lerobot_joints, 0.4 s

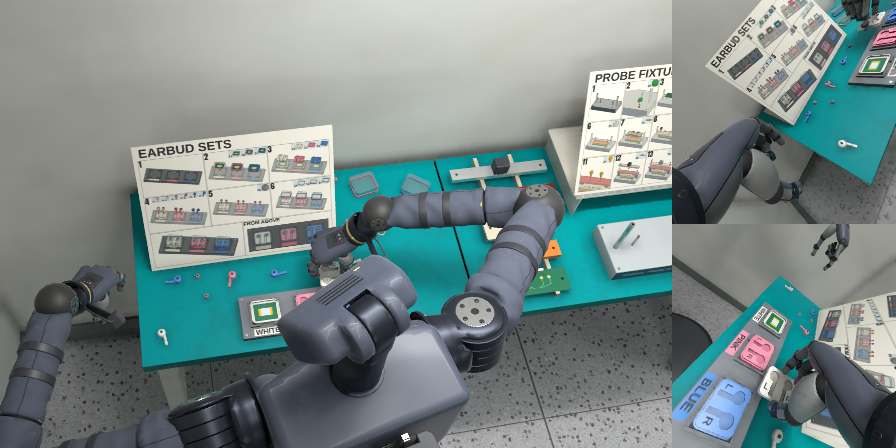R joints 74 55 -103 112 85 -38 -23, 422 -145 58, -4 -5 -100, 25 97 -6, 28, tips 15 16 124, 15 74 125, 6 44 67, -10 41 60, -21 40 54. L joints 23 69 -31 110 80 -55 -16, 482 310 128, 0 -1 -100, -74 67 -1, 40, tips 15 -9 124, 15 -85 125, 6 -43 74, -10 -40 66, -21 -39 60. Torso joints 732. Base. Camera -299 273 1659, 44 -26 -86, -39 -92 7
{"right_j1.pos": 73.8, "right_j2.pos": 55.4, "right_j3.pos": -102.8, "right_j4.pos": 112.4, "right_j5.pos": 85.3, "right_j6.pos": -38.1, "right_j7.pos": -22.5, "right_grip.pos": 29, "right_thumb_x.pos": 14.9, "right_thumb_y.pos": 15.7, "right_thumb_z.pos": 124.0, "right_index_x.pos": 14.8, "right_index_y.pos": 73.6, "right_index_z.pos": 125.1, "right_middle_x.pos": 6.4, "right_middle_y.pos": 43.9, "right_middle_z.pos": 66.8, "right_ring_x.pos": -9.6, "right_ring_y.pos": 41.1, "right_ring_z.pos": 59.8, "right_little_x.pos": -21.5, "right_little_y.pos": 40.2, "right_little_z.pos": 53.9, "left_j1.pos": 23.2, "left_j2.pos": 69.1, "left_j3.pos": -30.6, "left_j4.pos": 110.4, "left_j5.pos": 79.6, "left_j6.pos": -55.0, "left_j7.pos": -15.6, "left_grip.pos": 42, "left_thumb_x.pos": 15.1, "left_thumb_y.pos": -8.6, "left_thumb_z.pos": 124.1, "left_index_x.pos": 14.6, "left_index_y.pos": -84.8, "left_index_z.pos": 125.2, "left_middle_x.pos": 6.1, "left_middle_y.pos": -43.1, "left_middle_z.pos": 73.7, "left_ring_x.pos": -9.7, "left_ring_y.pos": -40.3, "left_ring_z.pos": 65.9, "left_little_x.pos": -21.0, "left_little_y.pos": -38.8, "left_little_z.pos": 59.8, "t1.pos": 731.8, "forward.pos": 0.0, "left.pos": 0.0, "turn_left.pos": 0.0}

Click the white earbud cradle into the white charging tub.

{"right_j1.pos": 64.7, "right_j2.pos": 49.7, "right_j3.pos": -95.4, "right_j4.pos": 121.1, "right_j5.pos": 45.3, "right_j6.pos": -48.5, "right_j7.pos": 35.9, "right_grip.pos": 14, "right_thumb_x.pos": 15.0, "right_thumb_y.pos": 21.1, "right_thumb_z.pos": 123.5, "right_index_x.pos": 15.3, "right_index_y.pos": 67.9, "right_index_z.pos": 124.4, "right_middle_x.pos": 6.4, "right_middle_y.pos": 43.9, "right_middle_z.pos": 67.2, "right_ring_x.pos": -9.7, "right_ring_y.pos": 41.2, "right_ring_z.pos": 59.7, "right_little_x.pos": -21.1, "right_little_y.pos": 39.7, "right_little_z.pos": 54.3, "left_j1.pos": 23.2, "left_j2.pos": 69.1, "left_j3.pos": -30.6, "left_j4.pos": 110.3, "left_j5.pos": 79.6, "left_j6.pos": -54.9, "left_j7.pos": -15.7, "left_grip.pos": 42, "left_thumb_x.pos": 15.1, "left_thumb_y.pos": -9.1, "left_thumb_z.pos": 124.2, "left_index_x.pos": 14.6, "left_index_y.pos": -84.1, "left_index_z.pos": 125.3, "left_middle_x.pos": 6.1, "left_middle_y.pos": -43.4, "left_middle_z.pos": 73.4, "left_ring_x.pos": -9.7, "left_ring_y.pos": -40.4, "left_ring_z.pos": 65.7, "left_little_x.pos": -21.2, "left_little_y.pos": -39.2, "left_little_z.pos": 59.4, "t1.pos": 732.3, "forward.pos": 0.0, "left.pos": 0.0, "turn_left.pos": 0.0}
